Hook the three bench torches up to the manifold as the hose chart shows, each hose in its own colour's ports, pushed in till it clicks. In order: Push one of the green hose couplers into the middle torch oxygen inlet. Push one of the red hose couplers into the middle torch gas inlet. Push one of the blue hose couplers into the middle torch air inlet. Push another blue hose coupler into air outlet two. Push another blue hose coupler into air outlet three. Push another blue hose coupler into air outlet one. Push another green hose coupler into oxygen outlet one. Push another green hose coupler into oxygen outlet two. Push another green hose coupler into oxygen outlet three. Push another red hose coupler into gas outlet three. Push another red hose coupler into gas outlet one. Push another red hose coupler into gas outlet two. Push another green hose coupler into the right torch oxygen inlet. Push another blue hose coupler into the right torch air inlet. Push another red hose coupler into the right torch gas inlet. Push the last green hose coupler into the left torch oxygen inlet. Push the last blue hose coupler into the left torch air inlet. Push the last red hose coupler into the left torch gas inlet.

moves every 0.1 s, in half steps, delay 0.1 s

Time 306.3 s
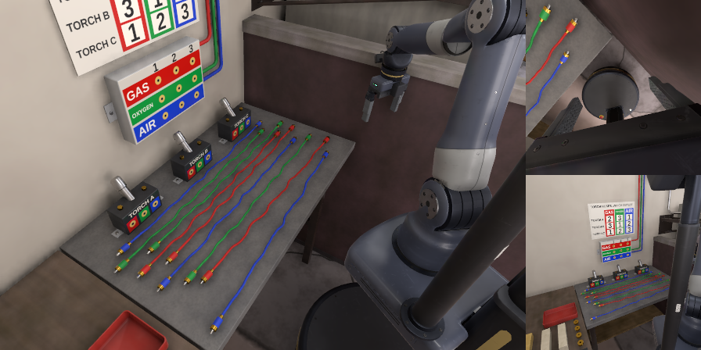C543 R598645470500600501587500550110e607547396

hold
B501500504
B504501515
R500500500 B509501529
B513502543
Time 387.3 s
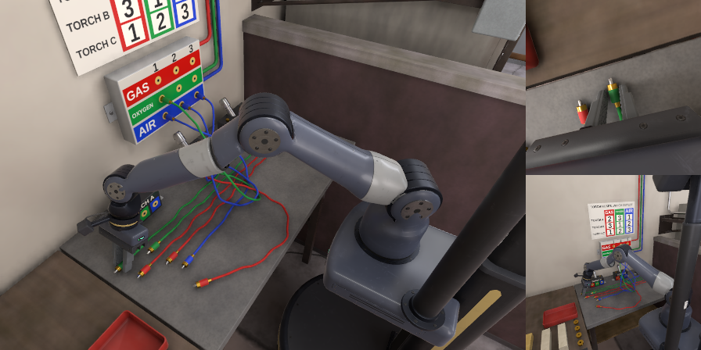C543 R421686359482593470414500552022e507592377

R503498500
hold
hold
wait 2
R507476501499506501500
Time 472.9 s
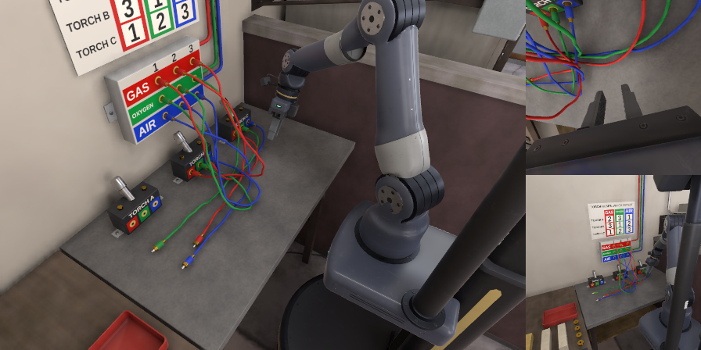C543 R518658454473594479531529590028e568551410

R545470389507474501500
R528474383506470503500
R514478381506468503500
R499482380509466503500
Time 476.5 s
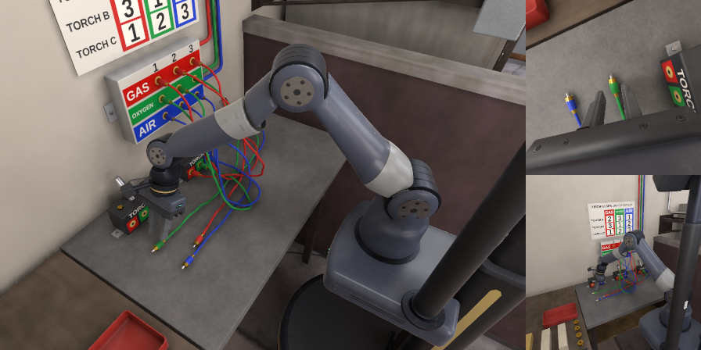C543 R441676376480593471418500558028e521572385

R498538487
R498542490
R500536494500500500494
R501522499
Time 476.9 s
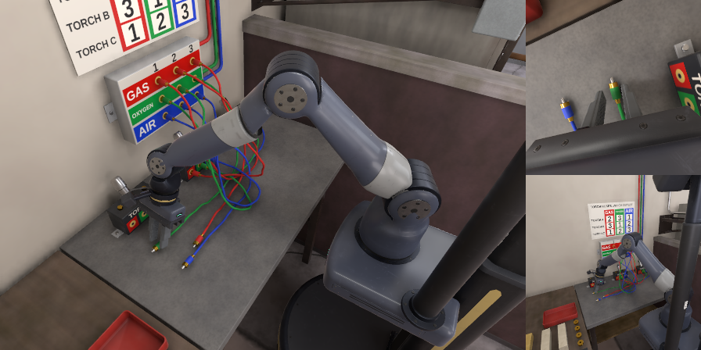C543 R440683374480593471418500558028e518576384

R503510500
hold
hold
hold
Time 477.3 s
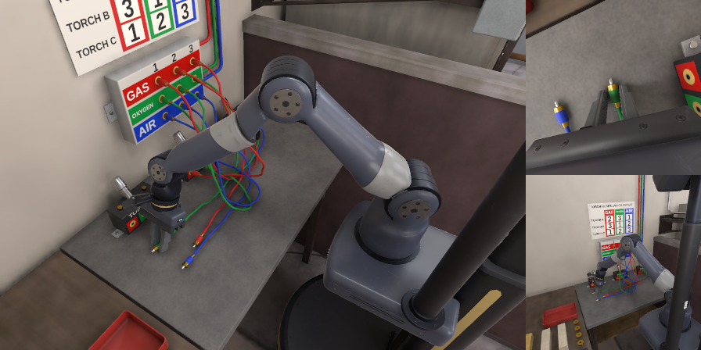C543 R440686374480593471418500558022e517578384

R503498500500500500478
hold
hold
hold
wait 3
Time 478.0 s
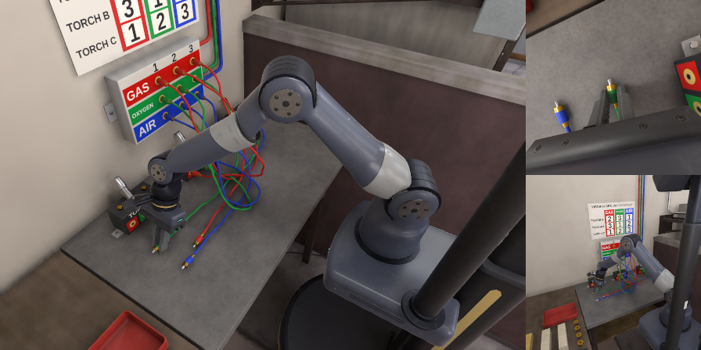C543 R440686374480593471418500558015e517578384

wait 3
R503476503500506500500
R504454507500514500500
R505444513500526500500
R503448517500538500500
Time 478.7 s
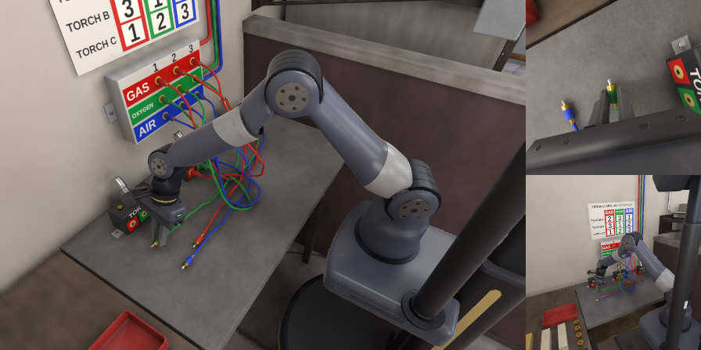C543 R441680375478593472423501564015e519575384

R500466517501548501500
R498486517501554501500
R498494517500556500500
R498494520499558501500
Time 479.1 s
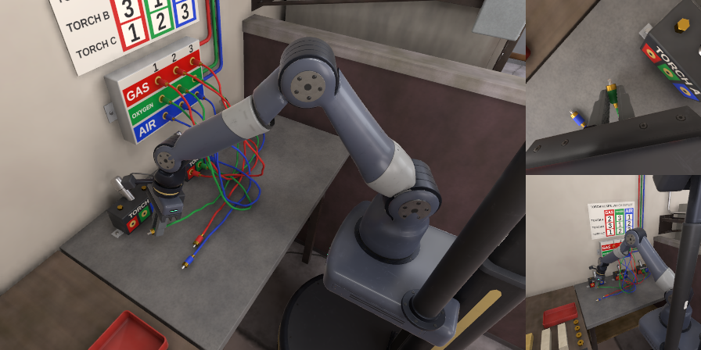C543 R440674378469593483452500588015e525569383

R498494520500558503500
R498494517501558501500
R498494517501558501500
R496494518500558500500
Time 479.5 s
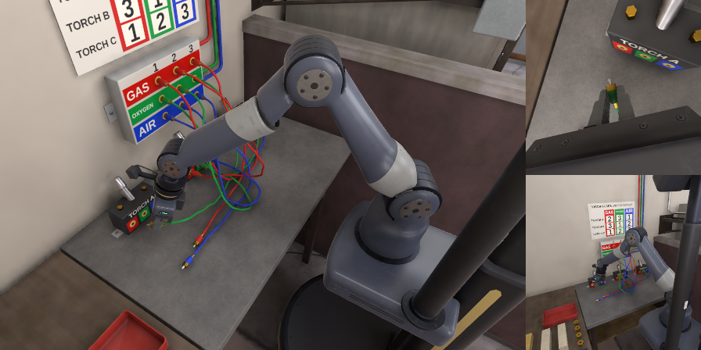C543 R439674382463593498494500600015e527567380

R496494518500558500500
R496498518501556501500
R494514524501548501500
R489532531500538500500
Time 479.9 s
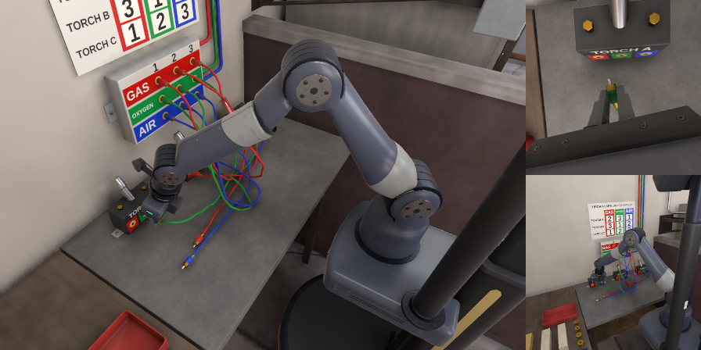C543 R437674387466593515539500592015e524569377

R489538529500526500500
R492532523499514501500
R496518513
hold
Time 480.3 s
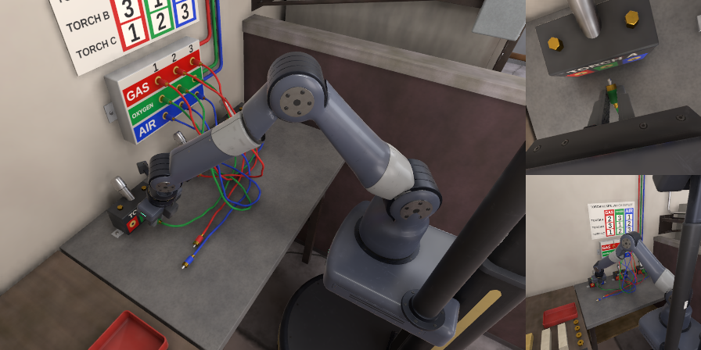C543 R435681392468593518550500586015e519574379

hold
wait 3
R494496506
R486496512
R485498513
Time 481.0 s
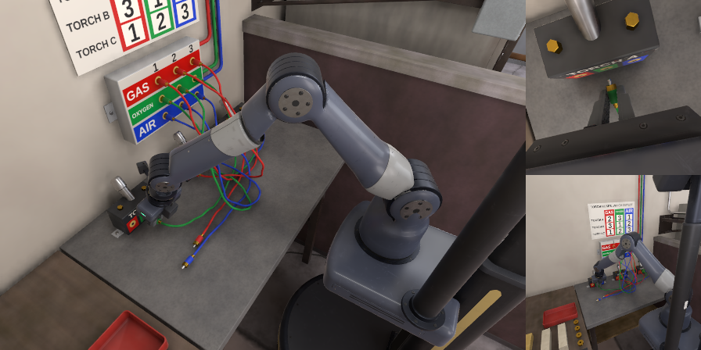C543 R434681392468593518550500587015e519574379

R488498510
R488498510
R485498510
R483498512
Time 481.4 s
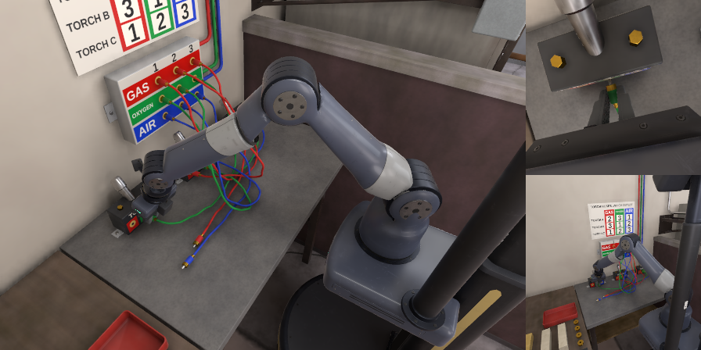C543 R431681394469593518550500587015e517577380

R480498512
R480498512
R485498510502500504500
R494498506
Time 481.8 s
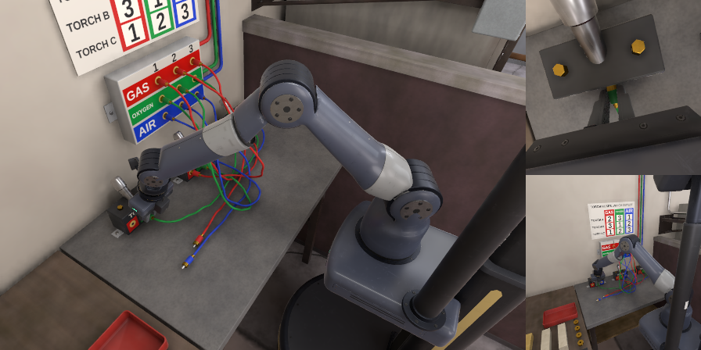C543 R429681395470594518550500586015e516578381

R499498501
R504498498
R507498498
hold
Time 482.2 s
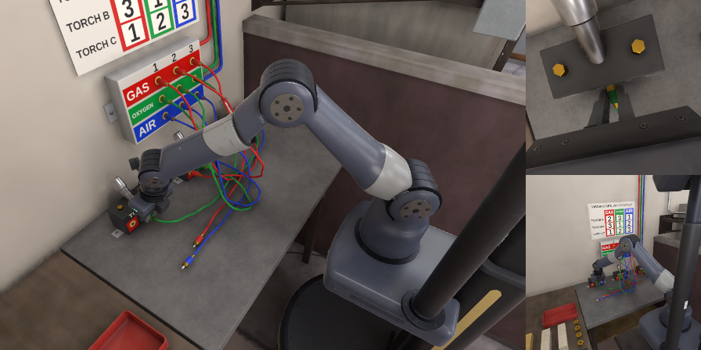C543 R429681395468593518550500586015e517578381

hold
R503498500
hold
hold
hold
R503498500
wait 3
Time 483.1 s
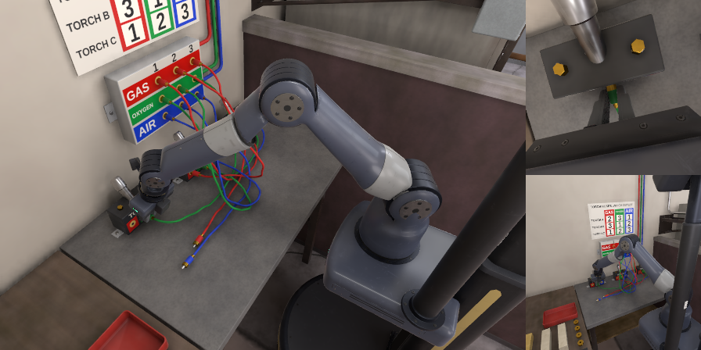C543 R429681395468593519550500587015e517577380

R503498500500500500513
hold
hold
hold
R504492501
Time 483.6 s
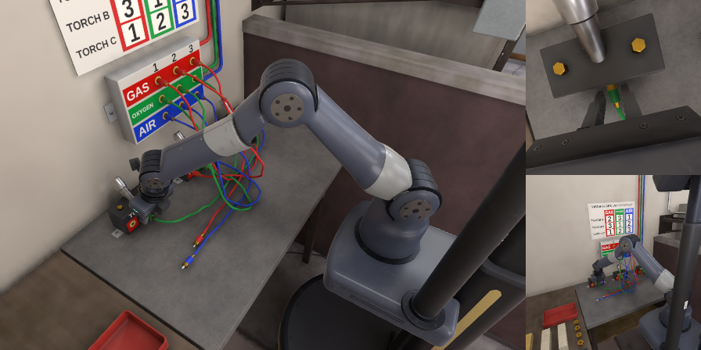C543 R430681395468593519550500587028e517577380

R511476497
R518458490500496500500
R526452481500484500500
R532460475500470500500
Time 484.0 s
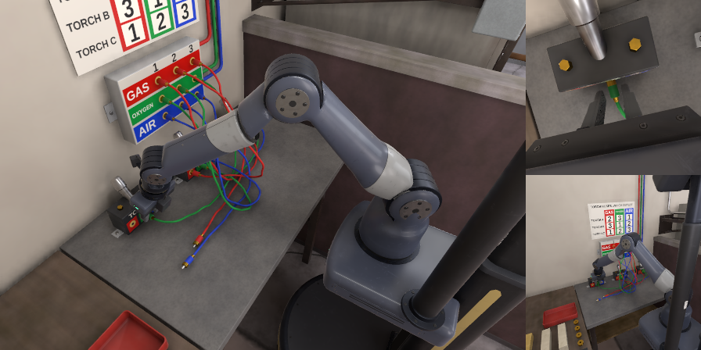C543 R432675393467593518547500588028e522572380

R533476471499458499500
R535490469499450499500
R535496469500446500500
R535494469500446500500
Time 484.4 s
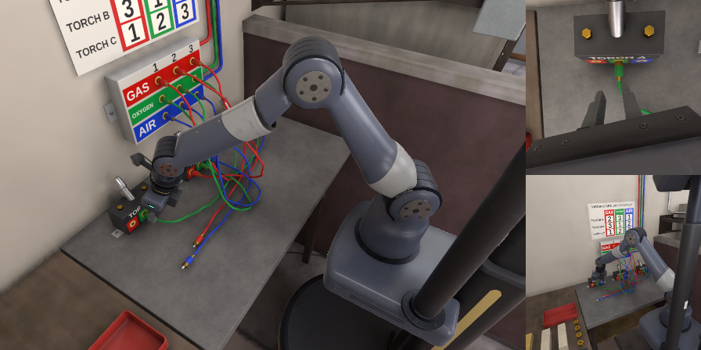C543 R438671388464593508521500598028e527567380

R536494468499446499500
R535496467499446499500
R533496468499446499500
R535496469500446500500
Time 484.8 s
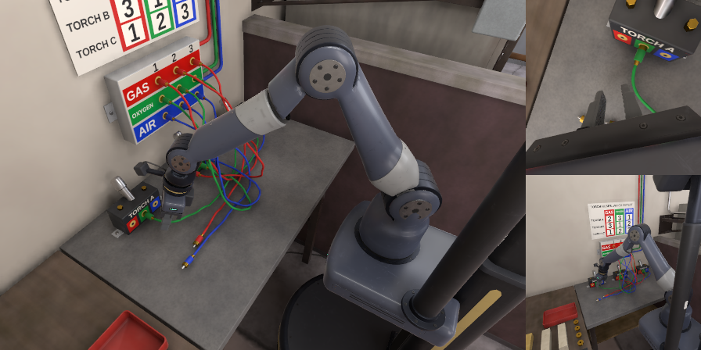C543 R447671380465593491475500597028e532562381

R535496469500446500500
R535496467499444499500
R533494468499444499500
R535498469500448500500
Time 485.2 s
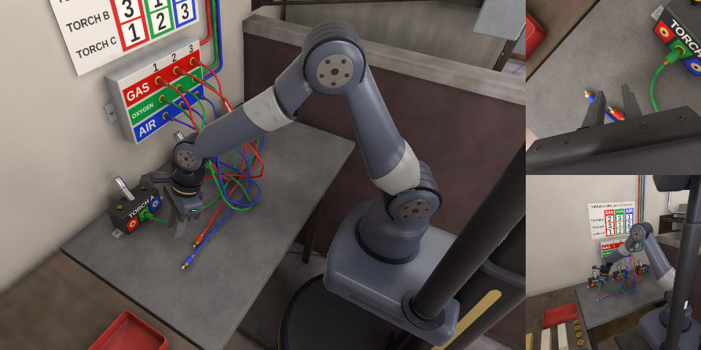C543 R454670373472593478438500579028e534561381

R535510469500454500500
R532520470499462499500
R526526475500474500500
R521524484500484500500
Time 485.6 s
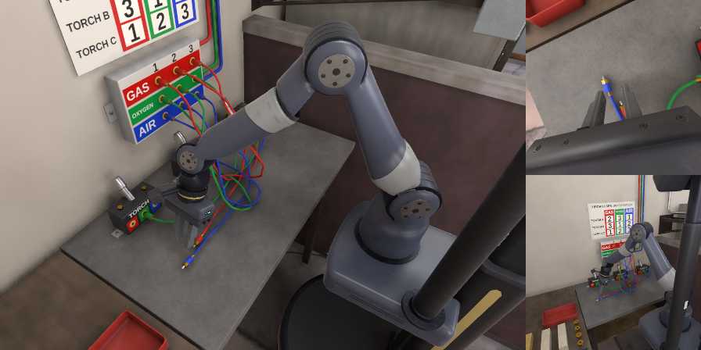C543 R460673366481593470416500555028e533561380

R513514493
hold
hold
R500502500
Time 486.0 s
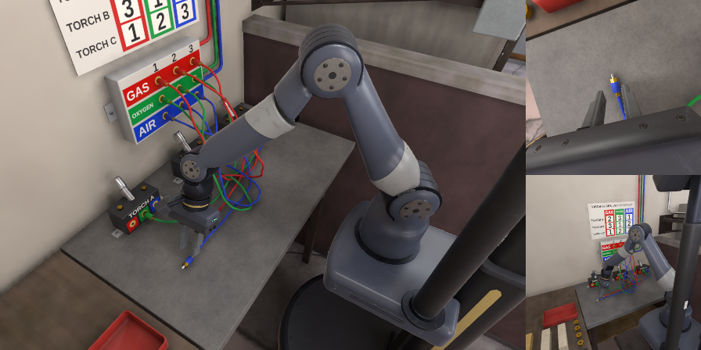C543 R462676364482593469414500551028e533562379

R498520496
R496538490
R496544490
R498536496500500500494
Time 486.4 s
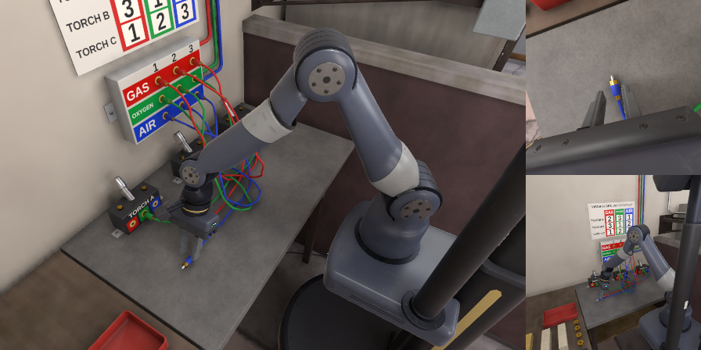C543 R461682363482593469414501551028e528566379

R501522499
R501510501
hold
hold
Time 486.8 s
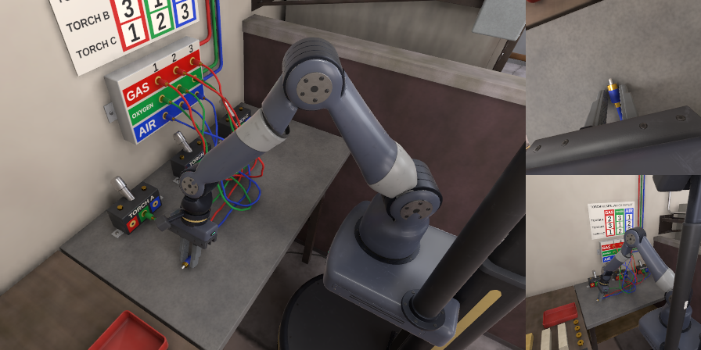C543 R461686362482593469414501551022e526567379

R503498500499500501478
hold
hold
hold
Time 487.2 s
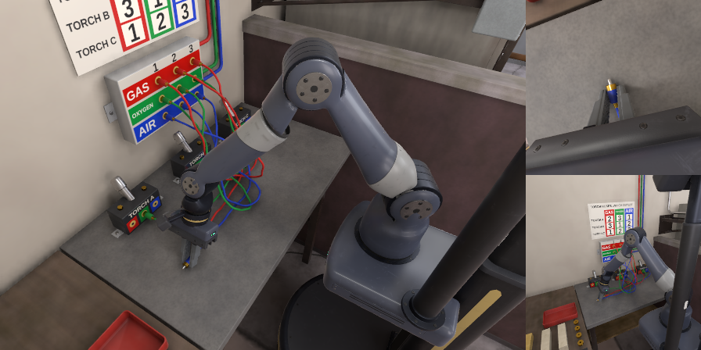C543 R461686362482593469414500551015e526567379

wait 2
R503476506500506500500
R502452510500516500500
R496444521501530501500
R491452533500542500500
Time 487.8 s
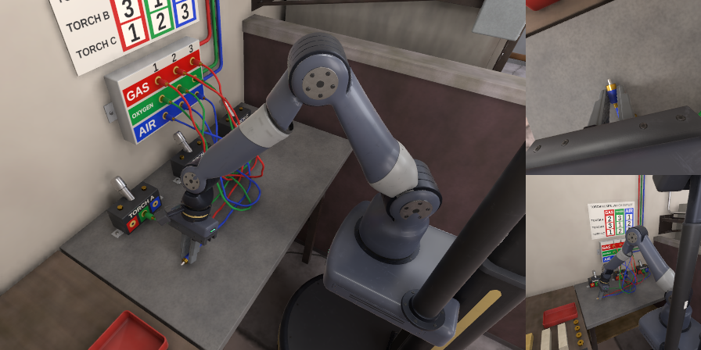C543 R461680364479593470419500558015e531563379

R483468541500550500500
R476486546500556500500
R474494547501560501500
R474494547501560501500
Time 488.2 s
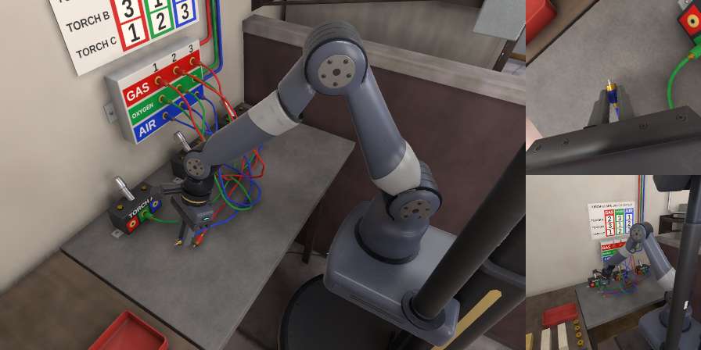C543 R457674372471593479443501582015e534561380

R474494547501560501500
R476494549500560500500
R477494547499560501500
R474494547500560503500
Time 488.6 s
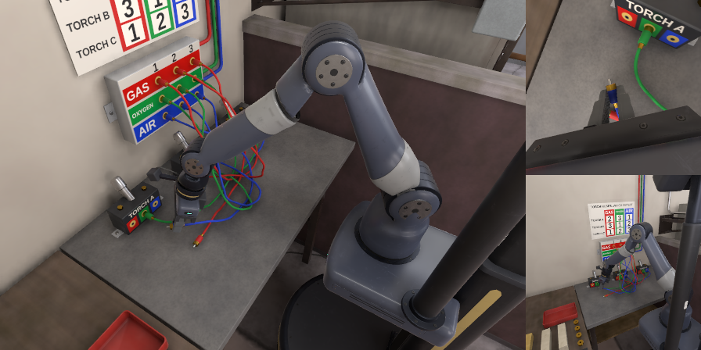C543 R451674382464593494485500599015e533561381

R474496547501560501500
R476498549501558501500
R476512549501552501500
R477530547501542501500
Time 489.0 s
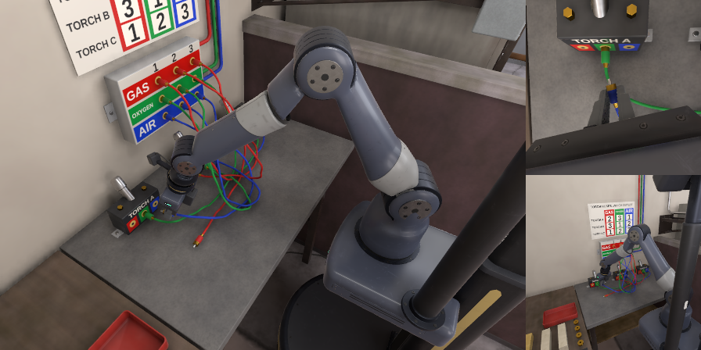C543 R445673392464593511529500596015e530564381

R482536536500526500500
R489532526500514500500
R496518513
hold
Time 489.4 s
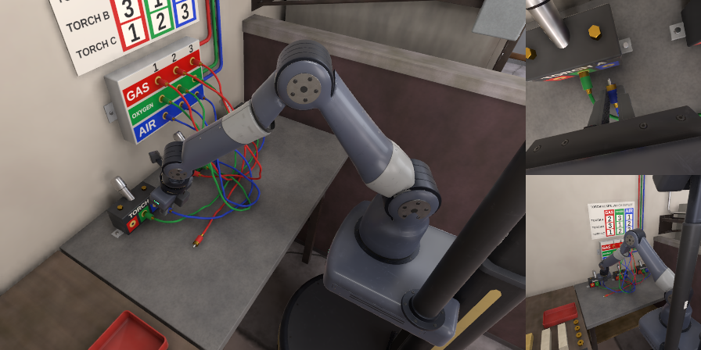C543 R441680401468593518550500587015e523571383

R503498500
hold
R501498501
R493500507
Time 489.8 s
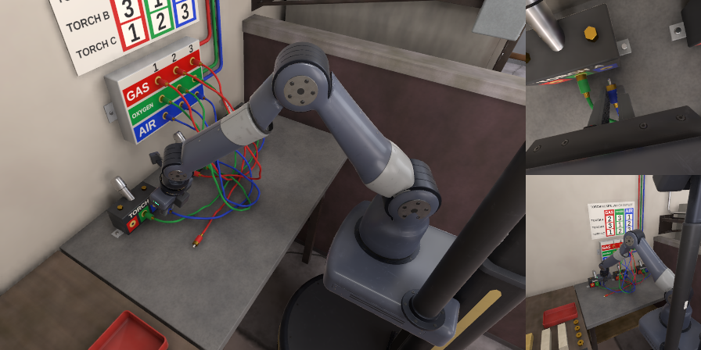C543 R440681401468593519550500587015e522571383

R485500510
R485500510
R488498510
R488498510
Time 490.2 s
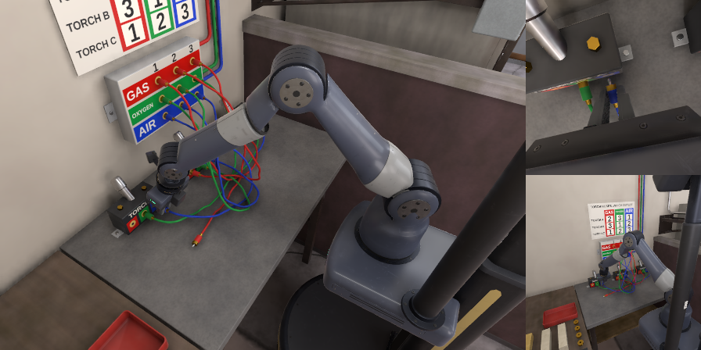C543 R437681403468593519550500587015e520573384

R485498510
R480498512
R479500513
R480500512
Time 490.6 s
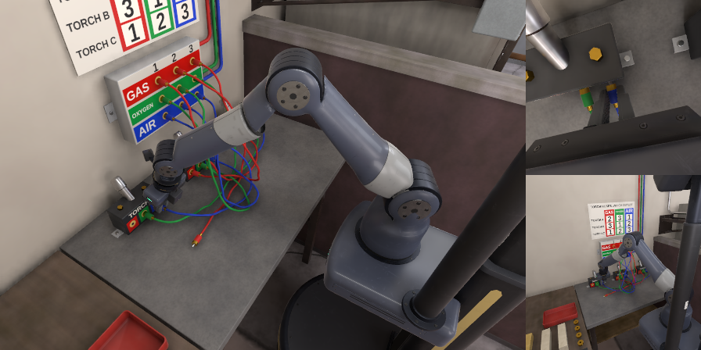C543 R436681404470593518550499587015e519575385

hold
R493500504
R499500501
R501500499
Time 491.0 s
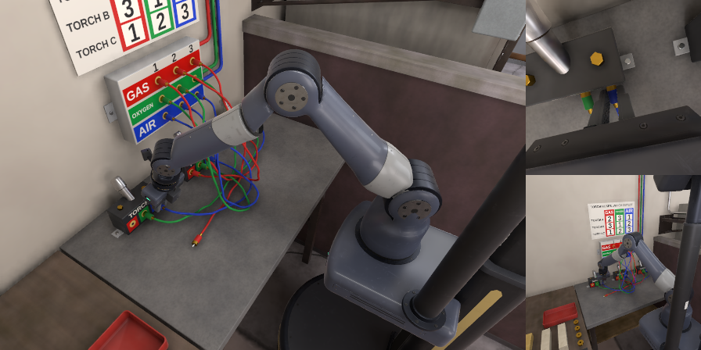C543 R435681404469593518550500587015e519575385

R504498498
R504498498
hold
hold
R504498498500500500513
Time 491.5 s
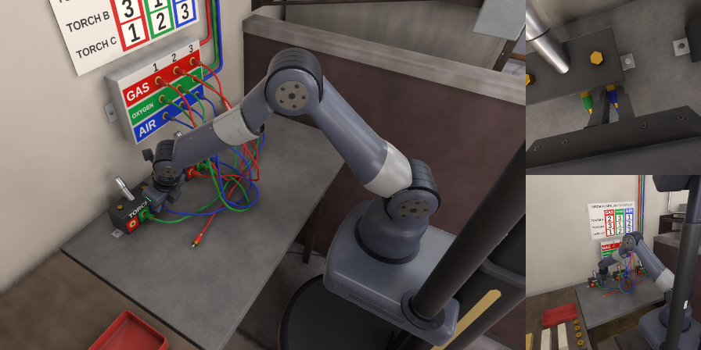C543 R435681404468593519550500587015e519574385

hold
hold
hold
R507488498
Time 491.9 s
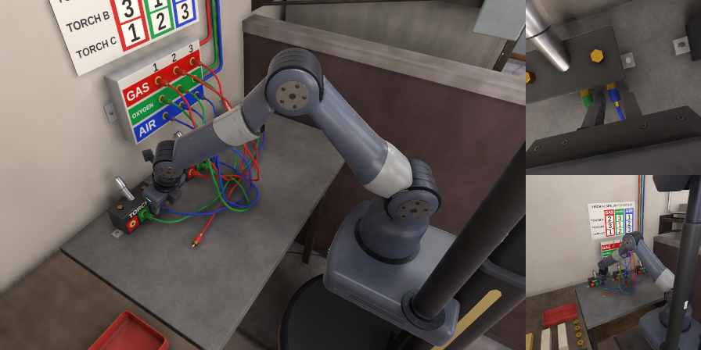C543 R435681404468593519550500587028e520574385

R513468495
R522456488500492500504
R533454477500480500500
R546464466499466499510
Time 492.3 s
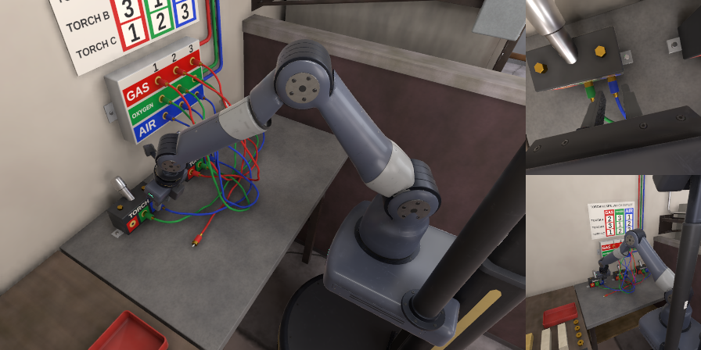C543 R439675402467593517546500589032e523570384

R551480461499454499500
R553490459499446499507
R554492458499444499500
R554494458499446499506
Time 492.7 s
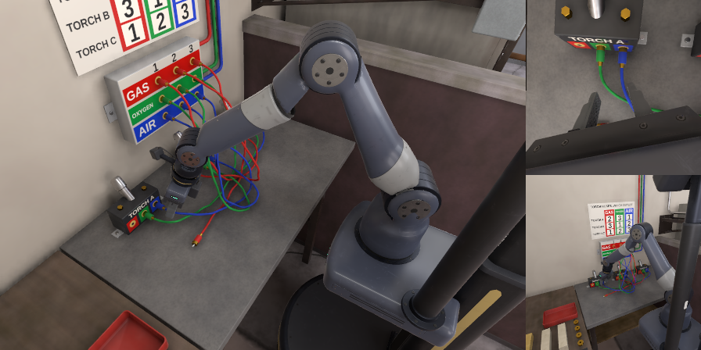C543 R451671392464593503507500600045e535560383

R553494459499446499500
R551500461500450500503
R550512462500458500500
R540522469499470499500
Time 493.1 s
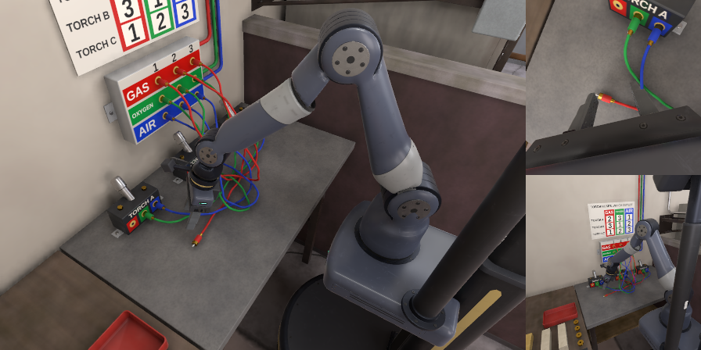C543 R461671384465593491474500596054e540557383

R531526477499480499500
R519520485500490500500
R508510494
R503502500
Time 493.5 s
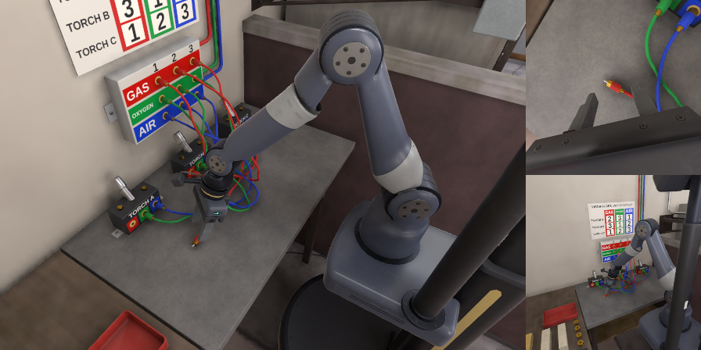C543 R466676379467593486461500592054e540557382

hold
hold
R496520499500502500500
R490540496
R490546496500502500500
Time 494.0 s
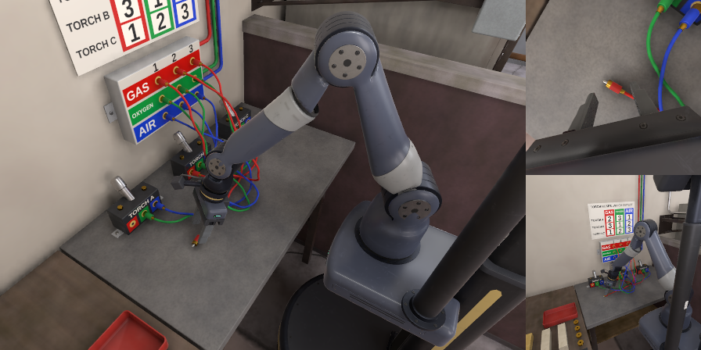C543 R465680379467593487462500593054e536559382

R496536499500502500494
R501524501
R501510501
R503502500
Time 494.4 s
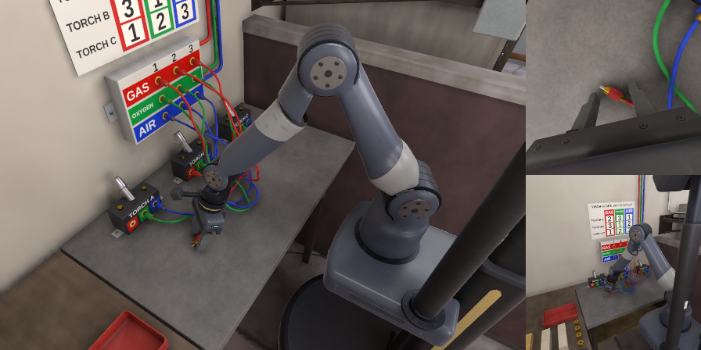C543 R464686379467593487463500593048e532563382

hold
R503498500500500500460
R501498501500500500460
R501498501500500500460
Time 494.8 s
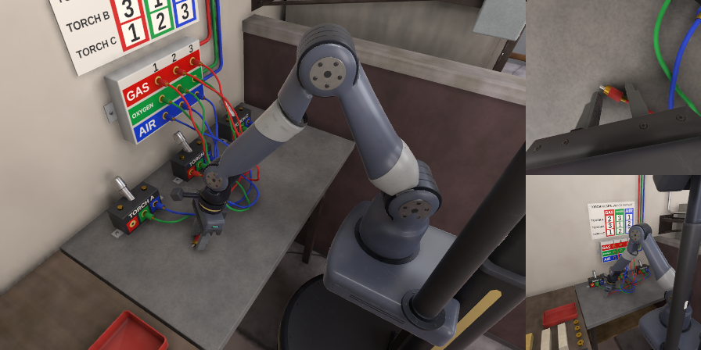C543 R464686379467593487463500593031e532563382

hold
hold
hold
hold
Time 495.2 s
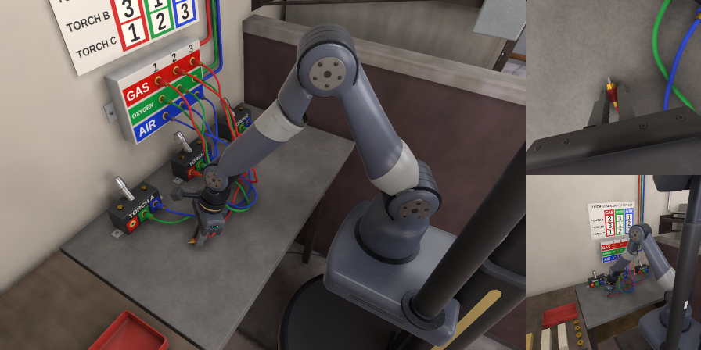C543 R464686379467594487463500593015e532563382

hold
R504478501500504500500
R503454503500508500500
R490434504499518501500
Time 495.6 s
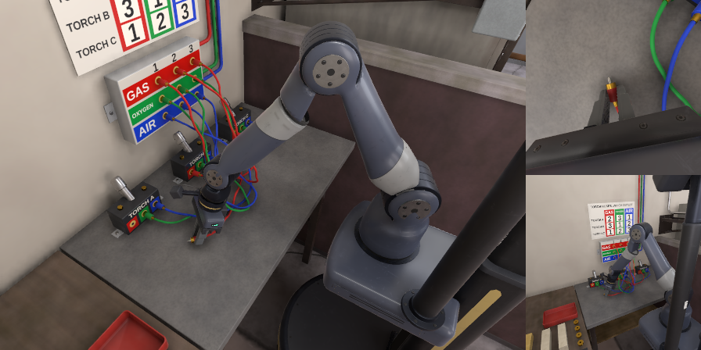C543 R464683379467594488465500594015e533562382

R473426508500530500500
R452434510500544500500
R437450509500552500500
R431474509501556501500
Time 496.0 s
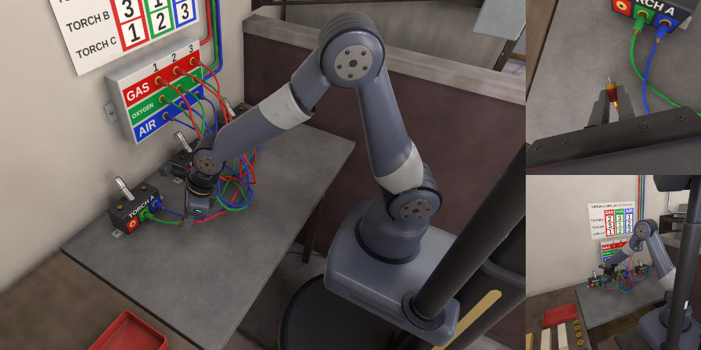C543 R457669380465594496490500600015e540557380

R430494510500556503500
R430514510500556503500
R434530509502554504500
R439544506502542504500
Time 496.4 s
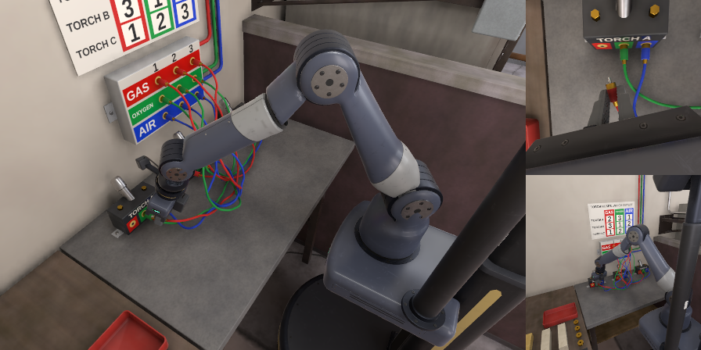C543 R441669382466593512532500595015e531563377

R446552504500530503500
R462546502499516501500
R476534499499508501500
R489516500
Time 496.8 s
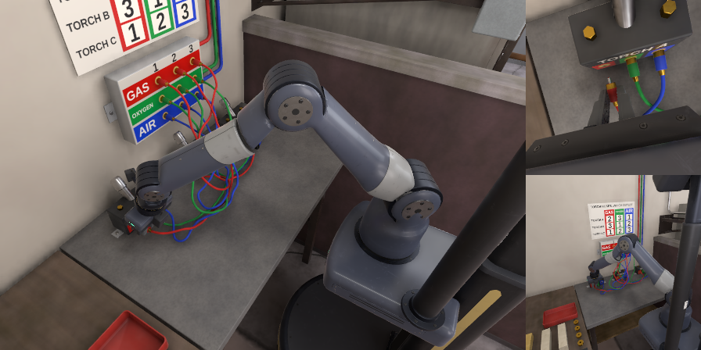C543 R431680383468593518549500587015e518575374

hold
R501496501501500501500
hold
hold
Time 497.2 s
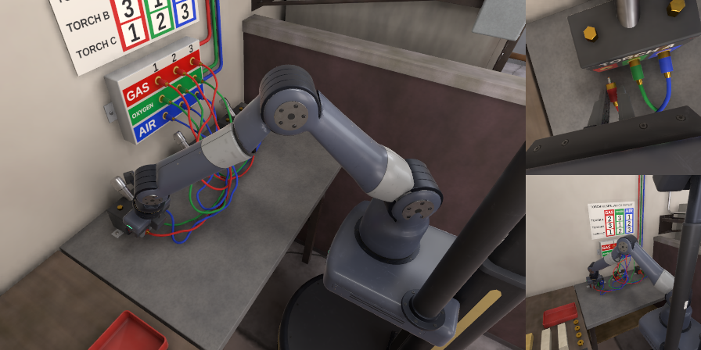C543 R429681383468593519550500587015e517577374

R494500506
R486500512499500499500
R483500512
R486498509
